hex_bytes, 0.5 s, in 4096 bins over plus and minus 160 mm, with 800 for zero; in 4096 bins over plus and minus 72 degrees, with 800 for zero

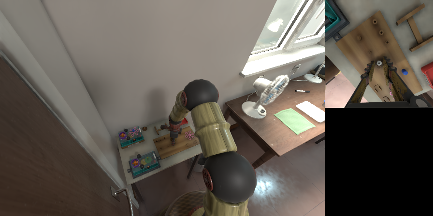R 83 947 524, 1 100 -1, 12 1 99, 27. Camera 978, 0 74 67, 100 0 0

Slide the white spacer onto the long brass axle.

7FE7FB802800800800FFF
